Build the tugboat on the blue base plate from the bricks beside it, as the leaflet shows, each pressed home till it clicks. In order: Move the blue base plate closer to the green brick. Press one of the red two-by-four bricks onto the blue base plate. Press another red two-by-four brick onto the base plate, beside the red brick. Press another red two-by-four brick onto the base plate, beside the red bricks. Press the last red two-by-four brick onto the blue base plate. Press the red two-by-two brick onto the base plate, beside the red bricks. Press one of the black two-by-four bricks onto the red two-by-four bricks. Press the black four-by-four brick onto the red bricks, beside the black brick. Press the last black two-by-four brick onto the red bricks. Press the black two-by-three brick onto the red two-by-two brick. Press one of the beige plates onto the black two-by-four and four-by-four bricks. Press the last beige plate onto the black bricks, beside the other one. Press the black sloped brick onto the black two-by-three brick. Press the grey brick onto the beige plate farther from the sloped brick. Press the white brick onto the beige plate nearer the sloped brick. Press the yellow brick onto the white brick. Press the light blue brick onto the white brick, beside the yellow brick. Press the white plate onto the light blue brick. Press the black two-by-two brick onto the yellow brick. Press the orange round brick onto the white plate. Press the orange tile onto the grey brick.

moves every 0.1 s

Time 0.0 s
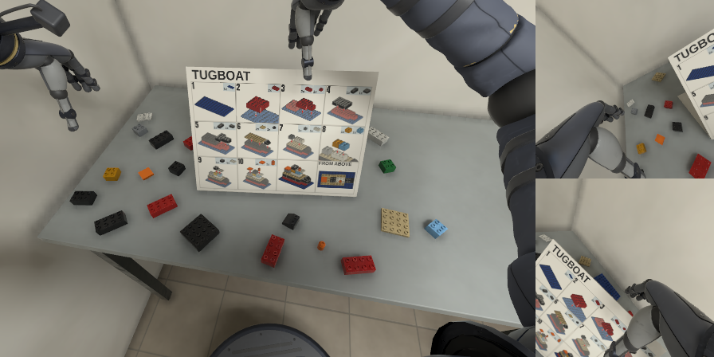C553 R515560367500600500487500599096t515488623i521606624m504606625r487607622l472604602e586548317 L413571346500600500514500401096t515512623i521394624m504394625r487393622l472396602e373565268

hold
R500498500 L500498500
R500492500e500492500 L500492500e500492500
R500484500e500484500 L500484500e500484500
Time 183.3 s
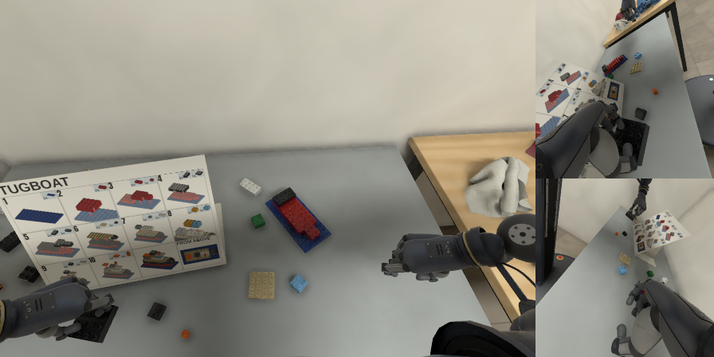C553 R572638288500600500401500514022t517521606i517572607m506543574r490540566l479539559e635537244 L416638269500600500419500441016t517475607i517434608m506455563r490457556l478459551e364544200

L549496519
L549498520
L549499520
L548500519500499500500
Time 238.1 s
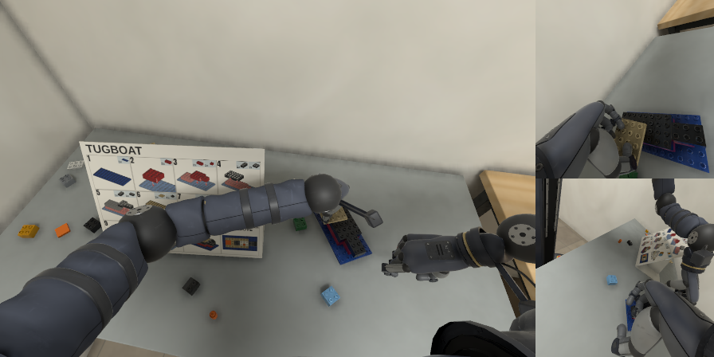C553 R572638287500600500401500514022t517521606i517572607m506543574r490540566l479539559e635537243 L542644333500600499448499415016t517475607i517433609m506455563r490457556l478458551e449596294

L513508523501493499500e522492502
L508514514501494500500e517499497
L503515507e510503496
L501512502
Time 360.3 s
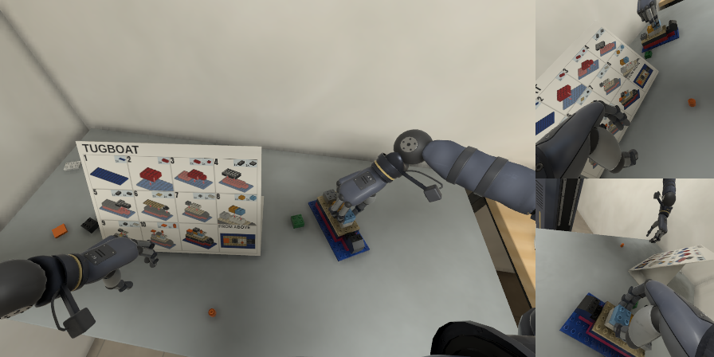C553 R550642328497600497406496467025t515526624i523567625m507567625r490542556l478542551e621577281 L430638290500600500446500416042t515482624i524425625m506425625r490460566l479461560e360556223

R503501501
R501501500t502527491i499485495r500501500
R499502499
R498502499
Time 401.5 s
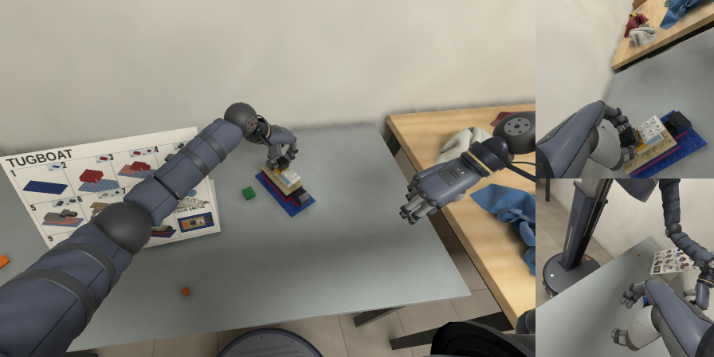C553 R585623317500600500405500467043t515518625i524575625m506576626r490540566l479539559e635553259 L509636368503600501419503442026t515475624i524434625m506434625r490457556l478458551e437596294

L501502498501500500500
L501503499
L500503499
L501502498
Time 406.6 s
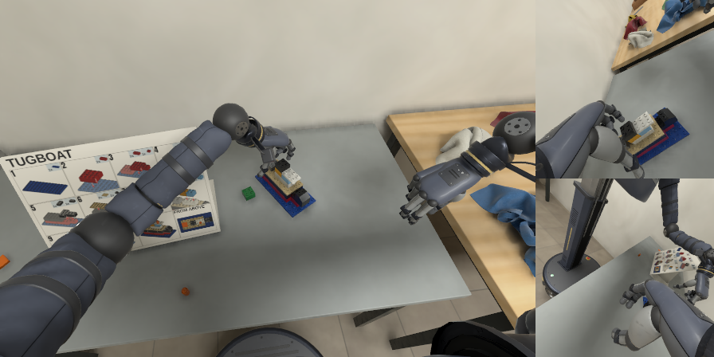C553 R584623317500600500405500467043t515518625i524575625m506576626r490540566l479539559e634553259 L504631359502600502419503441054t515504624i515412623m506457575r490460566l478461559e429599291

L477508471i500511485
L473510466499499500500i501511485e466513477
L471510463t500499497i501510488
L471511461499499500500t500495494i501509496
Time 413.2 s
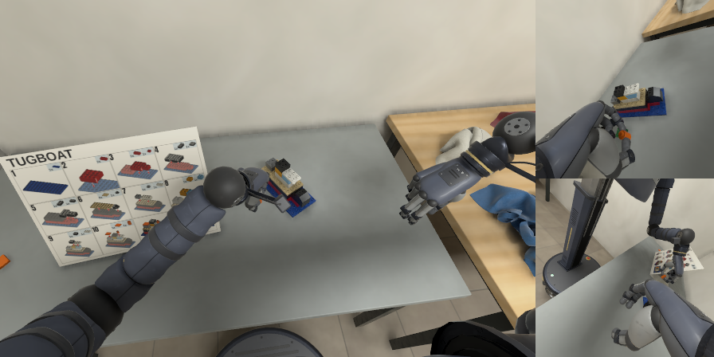C553 R585623317500600500405500467043t515518625i524575625m506576626r490540566l479539559e635553259 L495636337500600502467502406004t518467606i519441608m506455563r490457556l478459551e427619269

L531489534502490500500
L529491532501491500500e534483527
L526494529501493500500e522478529
L523498526501494500500e514475528
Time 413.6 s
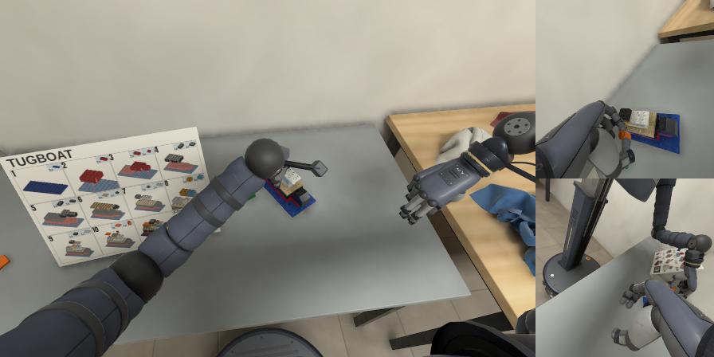C553 R585623317500600500405500467043t515518625i524575625m506576626r490540566l479539559e634553259 L508633352499600503480503402004t518467606i519441608m506455563r490457556l478459551e441612281

L518505520501495500500e509479522
L511511513501496500500e504485514
L506514507e500492508
L502512503501499499500e497496504
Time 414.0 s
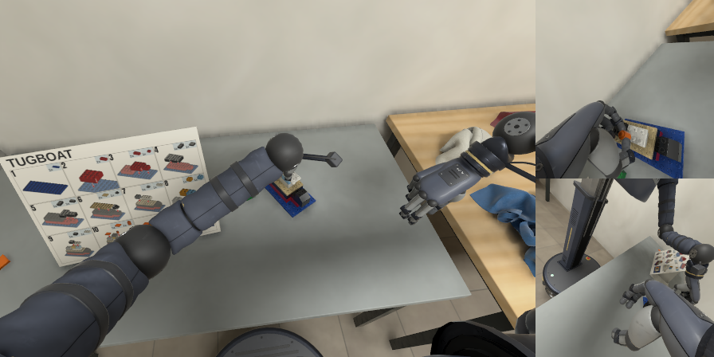C553 R584623317500600500405500467043t515518625i524575625m506576626r490540566l479539559e634553259 L514636358498600504486503401004t518467606i519441608m506455563r490457556l478459551e444605288

L499509501e497499501
Le498499500
hold
hold
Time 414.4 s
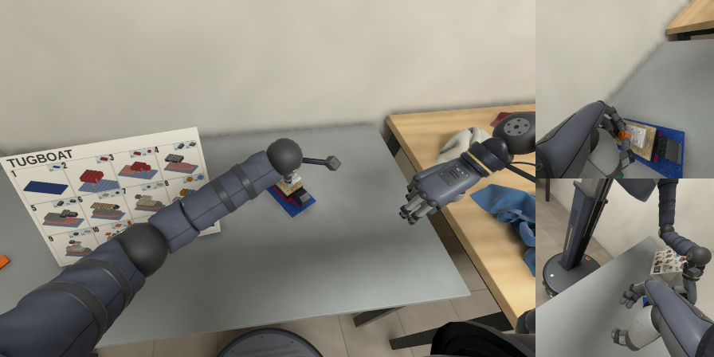C553 R585623317500600500405500467043t515518625i524575625m506576626r490540566l479539559e635554259 L514639359499600504487504401004t518467606i519441608m506455563r490457556l478459551e443604289

hold
L501501499499500500500
L502502499e499496504
L501503500e497495505
L500504500e496495504
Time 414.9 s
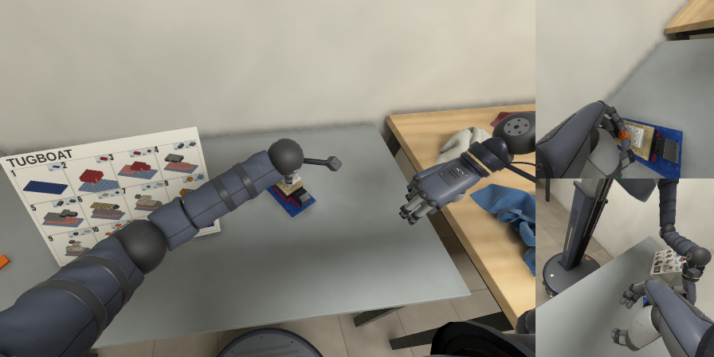C553 R585623317500600500405500467043t515518625i524575625m506576626r490540566l479539559e635553259 L514640358499600503487503401004t518467606i519441608m506455563r490457556l478459551e443603290

Le497495504
L501500499
L501500500e498494505
L500501502e497492506
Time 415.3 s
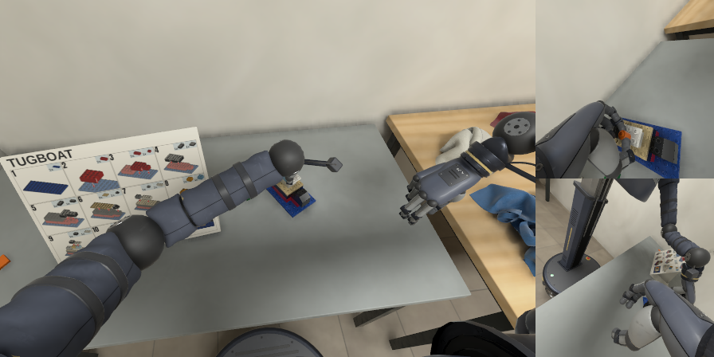C553 R585623317500600500405500467043t515518625i524575625m506576626r490540566l479539559e635553259 L515640358499600503486503401004t518467606i519441608m506455563r490457556l478459551e442601292

L498501502e497496503
L497500501
L497501500
L498501499
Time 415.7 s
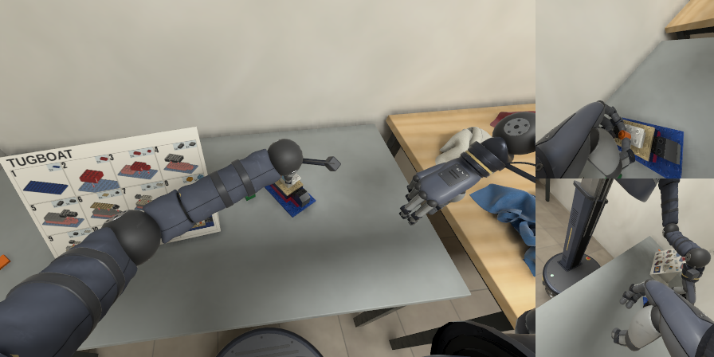C553 R585623317500600500405500467043t515518625i524575625m506576626r490540566l479539559e635554259 L514640359499600503487503401004t518467606i519441608m506455563r490457556l478459551e441600292

L499501498
L501501497
L502500498
L503500499e499495504
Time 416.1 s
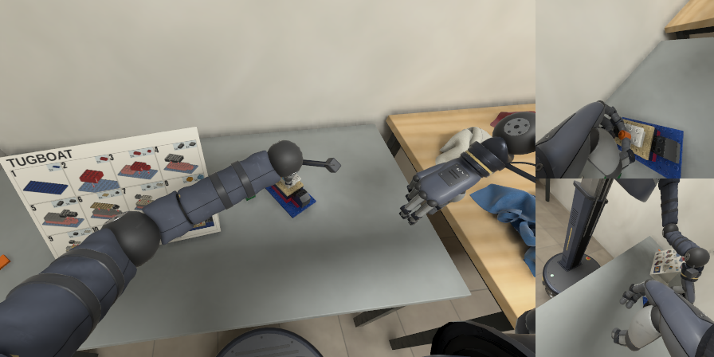C553 R585623317500600500405500467043t515518625i524575625m506576626r490540566l479539559e635553259 L514641358499600503487503401004t518467606i519441608m506455563r490457556l478459551e441600292

L501500501e497492506
L499501502e497493505
L499502501
L499504501
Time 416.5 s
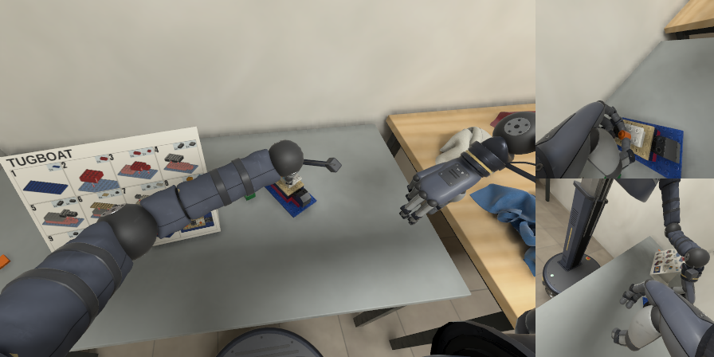C553 R585623317500600500405500467043t515518625i524575625m506576626r490540566l479539559e635553259 L514641358499600504486503401004t518467606i519441608m506455563r490457556l478459551e440597294

L499505500
L499505500
Lt500495498i501507496
L499505500
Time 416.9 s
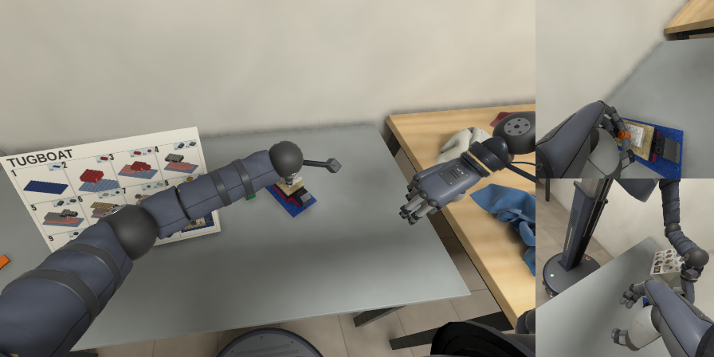C553 R585623317500600500405500467043t515518625i524575625m506576626r490540566l479539559e635553259 L514641359499600504486504401004t518467606i519441608m506455563r490457556l478459551e440598294

hold
hold
L499506500
L499508500
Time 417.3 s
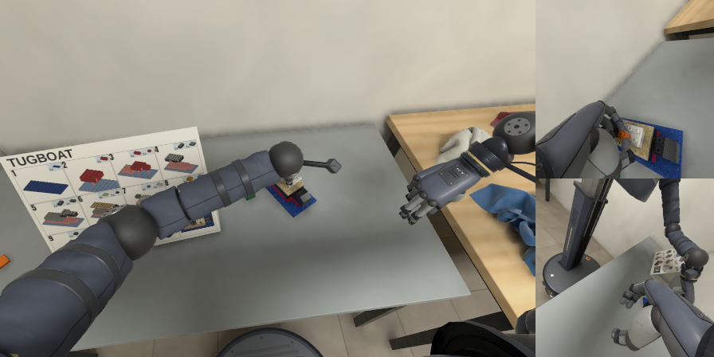C553 R585623317500600500405500467043t515518625i524575625m506576626r490540566l479539559e635553259 L515641359499600504486504401004t518467606i518441607m506455563r490457556l478459551e440598294

hold
hold
L498503501t500496499i501506498
L498499501t500499499i500502499
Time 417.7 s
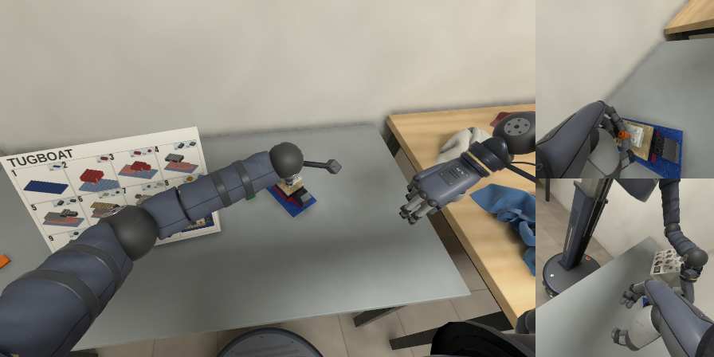C553 R585623317500600500405500467043t515518625i524575625m506576626r490540566l479539559e635554259 L515641359499600504486504401004t518467606i518441607m506455563r490457556l478459551e440598294

Lt500501500i500499500
Lt500503500i500498499
L499499499t500504500i500496499
Lt500505500i500495500
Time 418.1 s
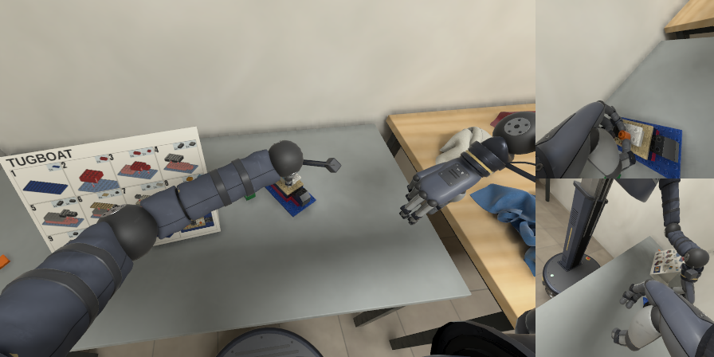C553 R585623317500600500405500467043t515518625i524575625m506576626r490540566l479539559e635553259 L514641358499600504486503401008t518470606i518439607m506455563r490457556l478459551e440597294

L500495500i499493500m500501505r500502504l500501502
L500490500t499502500i499495501m500501506r500501503l500502505
L500488500t499501500m500500506r500502507l500501504
L500489500m500500506r500500504
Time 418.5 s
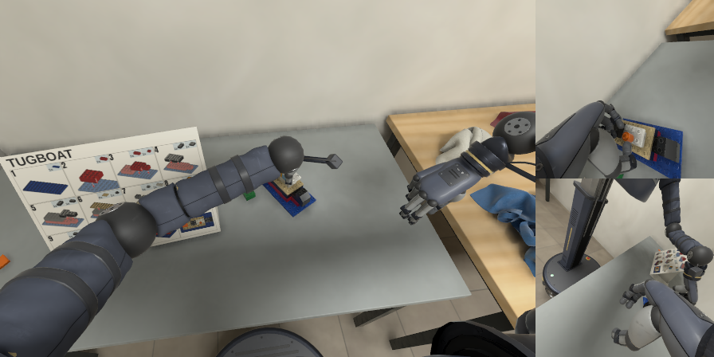C553 R585623317500600500405500467043t515518625i524575625m506576626r490540566l479539559e635553259 L514637358499600503487503401014t517473606i517432608m506456568r490458560l478460555e439596294

L500493500m500500505r500501503l501500502
Lm500501504r500500502
Lr500500502l500500502
Lr500500502l500500502
Lt500496500i500504500m500500501r500501502l500501503
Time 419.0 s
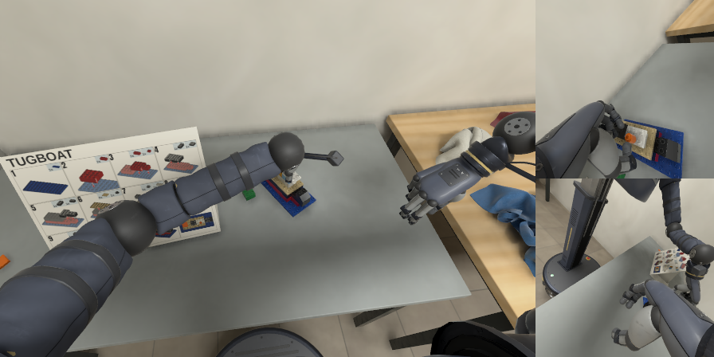C553 R585623317500600500405500467043t515518625i524575625m506576626r490540566l479539559e635553259 L514636358499600503487503401014t517474606i517432608m506457574r490459564l478460558e439596295

Lt500495500i500505500r500501502
L499500500499500500500i501505500
Li501505500
L499500500499500499500i501505500
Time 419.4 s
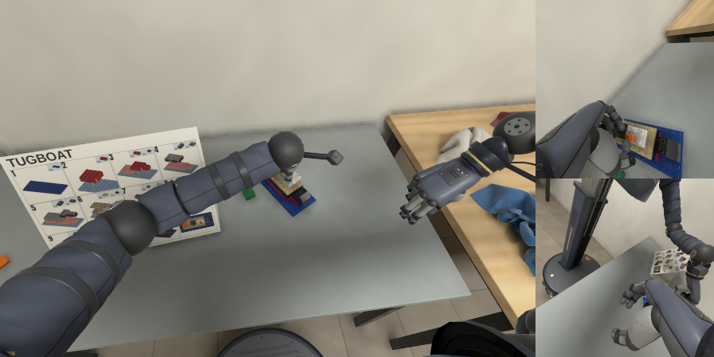C553 R585623317500600500405500467043t515518625i524575625m506576626r490540566l479539559e635553259 L514636358499600503487502401007t517469607i518437608m506457574r490460566l478461560e439596295

L500501500498500499500t500499500i500505500
Lt500498500i500505500
Lt500497500i500505500
L499501500499500500500t501496500i501505500
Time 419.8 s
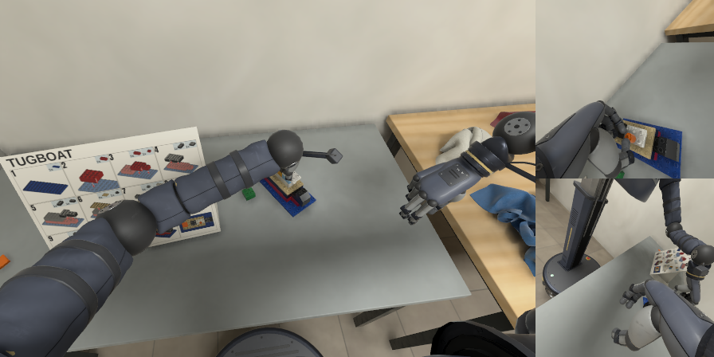C553 R585623317500600500405500467043t515518625i524575625m506576626r490540566l479539559e635553259 L514636358500600501486501401002t517467607i518443608m506457574r490460566l478461560e439596295

L499503500t501496500i501505500
L499504500i500504500
L500505499t500497500i500503499
L500507499t500497500
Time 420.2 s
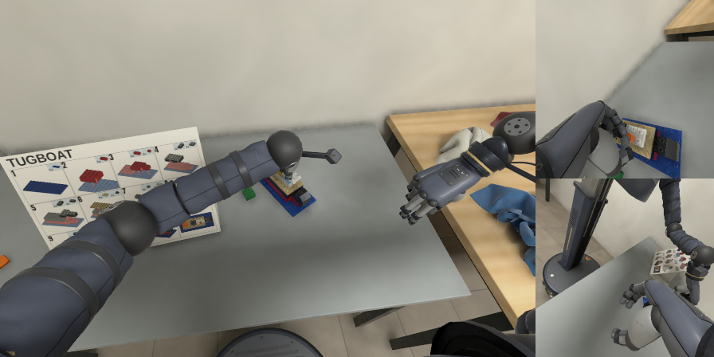C553 R585623317500600500405500467043t515518625i524575625m506576626r490540566l479539559e635553259 L514637358500600500486500401000t518463606i519448608m506457574r490460566l478461560e440596295

L500509499t500496500
L499510499
Lt500497501
Lt500497501
L499510499
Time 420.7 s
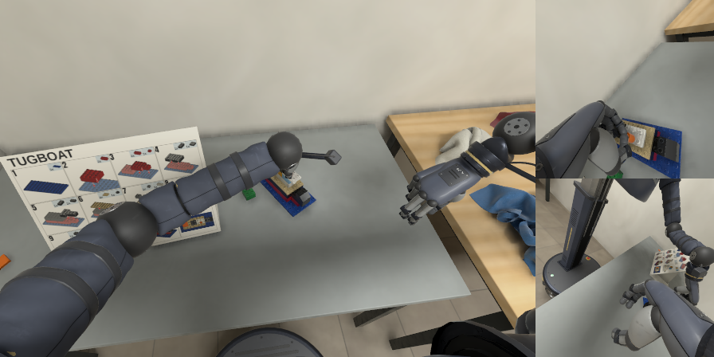C553 R585623317500600500405500467043t515518625i524575625m506576626r490540566l479539559e635554259 L514637359501600501486501401000t517459606i519448607m506457574r490460566l478461560e440596295

Lt501500500i500501500l500500499
L499509499t501497498i501504498m500500497r500500498l501499498
L499503499t501493496i501507496r500500497l501500497
L499497499i501508497m500500497l501499497
L499492499m500500497r500500497e498494504
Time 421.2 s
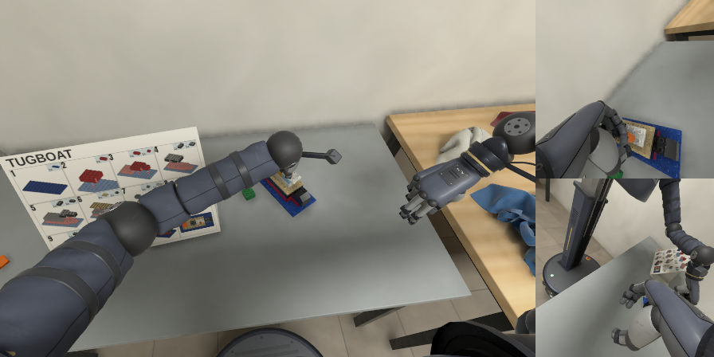C553 R585623317500600500405500467043t515518625i524575625m506576626r490540566l479539559e634553259 L514637358500600500487500401000t517459605i520449607m506456571r490460563l479461557e440596294

L500489499m500500497r500500497l501500497
L500492500t502491496i501507496m500500497r500500497l500500498
Li500507496m500500497r500500497l500500498
Lt502491495m500500497r500500497l500500498
